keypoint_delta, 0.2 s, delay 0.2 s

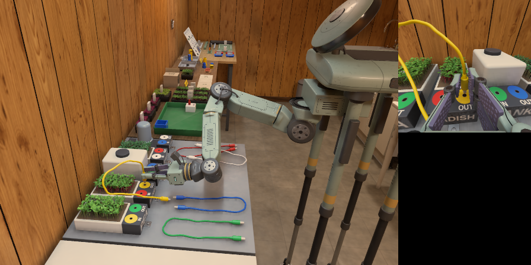R -182 654 941, -96 20 17, 18 0 98, 14. Base. Camera 751, 1 45 89, 100 -2 0

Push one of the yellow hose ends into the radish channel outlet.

R500516500502501514497501486 B500500500
